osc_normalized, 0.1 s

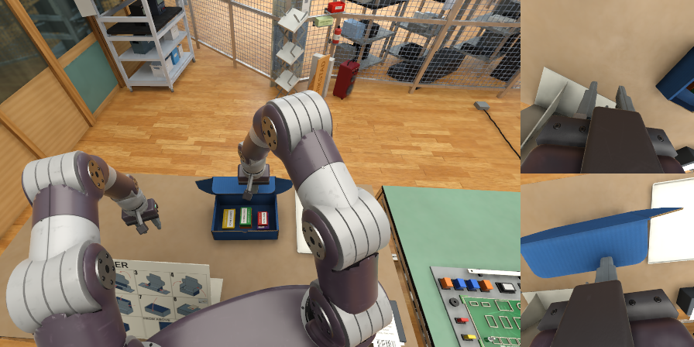R 487 -144 249, 16 -5 -99, -28 -96 0, 0. L 500 223 157, 0 -1 -100, 3 -100 1, 36. Base. Camera 16 -21 917, 61 -19 -77, -29 -96 0

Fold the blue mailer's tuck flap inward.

[-0.010, 0.001, -0.078, 0.009, 0.027, 0.001, 1.00, 0.000, 0.000, 0.000, 0.000, 0.000, 0.000, 0.22, 0.000, 0.000, 0.000]
